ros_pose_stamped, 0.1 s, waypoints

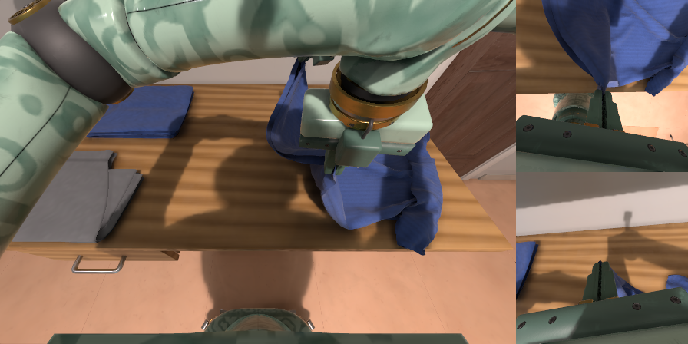R 720 -116 998, 74 15 -65, 20 -98 0, 2. L 383 -115 985, 15 -13 -98, -20 -97 10, 3. Base. Head 0 54. Camera 209 1 1210, 58 0 -81, 0 -100 0
right_pose: {position: {x: 0.7200, y: -0.1156, z: 0.9981}, orientation: {x: -0.905, y: -0.090, z: -0.414, w: 0.041}}
right_gripper: {position: 0.0020}
left_pose: {position: {x: 0.3826, y: -0.1148, z: 0.9850}, orientation: {x: 0.991, y: -0.097, z: 0.079, w: 0.056}}
left_gripper: {position: 0.0033}
base: {forward: 0.0000, left: 0.0000, turn_left: 0.000}
head: {pan: -0.001, tilt: 0.948}

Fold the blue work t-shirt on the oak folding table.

right_pose: {position: {x: 0.7202, y: -0.1166, z: 0.9981}, orientation: {x: -0.904, y: -0.091, z: -0.415, w: 0.043}}
right_gripper: {position: 0.0000}
left_pose: {position: {x: 0.3824, y: -0.1159, z: 0.9850}, orientation: {x: 0.991, y: -0.095, z: 0.080, w: 0.052}}
left_gripper: {position: 0.0016}
base: {forward: 0.0000, left: -0.0564, turn_left: 0.002}
head: {pan: -0.001, tilt: 0.931}
